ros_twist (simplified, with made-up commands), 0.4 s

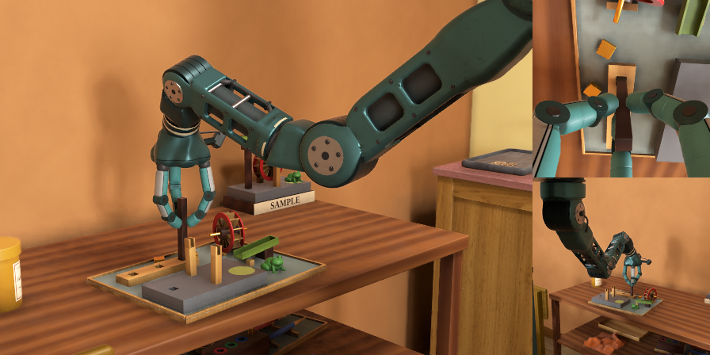R 582 265 90, 1 -1 -100, -99 11 -1, 10, tips 0 -12 152, 12 7 151, -11 7 151. Camera -563 690 412, 87 -44 -21, -45 -89 0

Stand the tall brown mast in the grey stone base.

twist: {linear: {x: -0.003, y: 0.000, z: 0.036}, angular: {x: 0.02, y: -0.01, z: 0.00}}
gripper: {position: 0.000}
thumb: {thumb_x: 0.000, thumb_y: 0.000, thumb_z: 0.000}
index: {index_x: 0.000, index_y: 0.000, index_z: 0.000}
middle: {middle_x: 0.000, middle_y: 0.000, middle_z: 0.000}
